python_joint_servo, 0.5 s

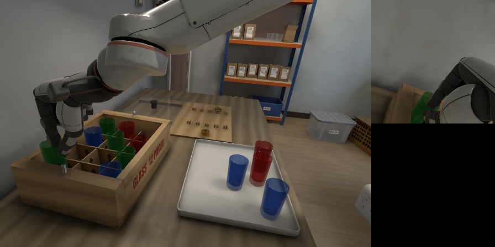R joints 5 37 82 -64 25 68, 865 -125 122, 24 -9 -97, 83 -50 25, 0, tips 21 57 176, 24 75 178, 9 64 89, -15 61 79, -31 60 72. Torso joints 475. Base. Camera 626 284 376, -5 -91 -42, -100 3 6
arm.servo_j([0.086, 0.645, 1.426, -1.113, 0.440, 1.179])
arm.gripper.move(0.000)
arm.move_thumb(0.021, 0.057, 0.176)
arm.move_index(0.024, 0.075, 0.178)
arm.move_middle(0.009, 0.064, 0.089)
arm.move_ring(-0.015, 0.061, 0.079)
arm.move_little(-0.031, 0.060, 0.072)
torso.move(0.475)
base.move(0.000, 0.000, 0.000)

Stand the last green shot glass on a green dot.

arm.servo_j([0.085, 0.686, 1.449, -1.262, 0.405, 1.357])
arm.move_thumb(0.024, 0.070, 0.171)
arm.move_index(0.026, 0.062, 0.173)
arm.move_ring(-0.014, 0.061, 0.080)
